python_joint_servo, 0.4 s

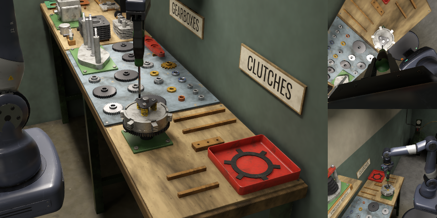R joints -17 15 84 0 82 45, 434 117 301, -1 0 -100, -47 -88 1, 32. Torso joints 478. Base. Camera 83 -880 715, 33 79 -51, 92 -39 0
arm.servo_j([-0.300, 0.262, 1.458, 0.001, 1.431, 0.792])
arm.gripper.move(0.032)
torso.move(0.478)
base.move(0.000, 0.000, 0.000)

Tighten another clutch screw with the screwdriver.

arm.servo_j([-0.303, 0.253, 1.473, -0.008, 1.423, 1.763])
arm.gripper.move(0.021)
